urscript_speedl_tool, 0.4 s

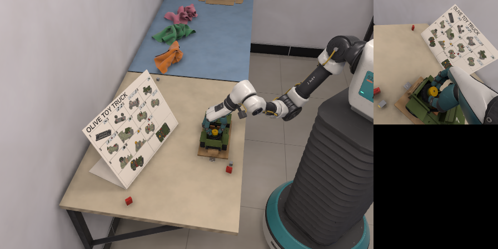R 109 986 970, 0 100 0, -100 0 -3, 24, tips 15 26 124, 24 66 125, 6 65 125, -10 40 62, -21 39 56. Base. Camera 1877, -1 70 72, 100 1 0

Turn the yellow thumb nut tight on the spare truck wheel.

speedl(in_tool([0.000, -0.001, 0.001, 0.00, 0.00, -0.81]), a=5)
rq_move(192)
set_thumb([0.000, 0.000, 0.000])
set_index([0.000, 0.000, 0.000])
set_middle([0.000, 0.000, 0.000])
set_ring([0.000, 0.000, 0.000])
set_little([0.000, 0.000, 0.000])
set_base([0.000, 0.000, 0.000])
